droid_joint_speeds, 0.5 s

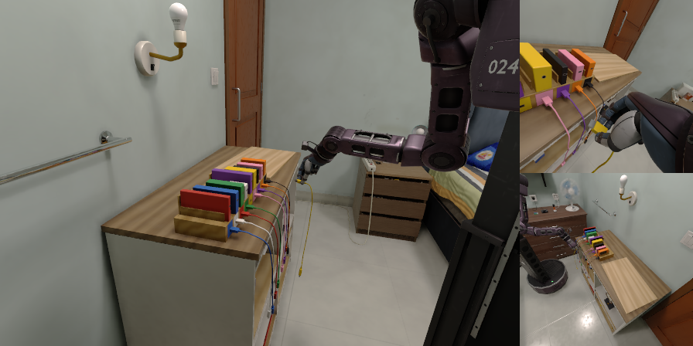R joints -32 7 58 103 7 -56 66, 111 -553 877, 30 -8 -95, -25 -97 0, 11, tips 12 28 104, 20 50 105, 5 51 105, -8 36 47, -18 35 43. Torso joints 821. Base. Camera 521 219 1214, -30 -89 -34, -95 31 3

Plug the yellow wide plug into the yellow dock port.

[0.00, 0.00, 0.00, 0.00, 0.00, 0.00, 0.00, 1.00, 0.000, 0.000, 0.000, 0.000, 0.000, 0.000, 0.000, 0.000, 0.000, 0.000, 0.000, 0.000, 0.000, 0.000, 0.000, 0.000, 0.000, 0.000, 0.000]
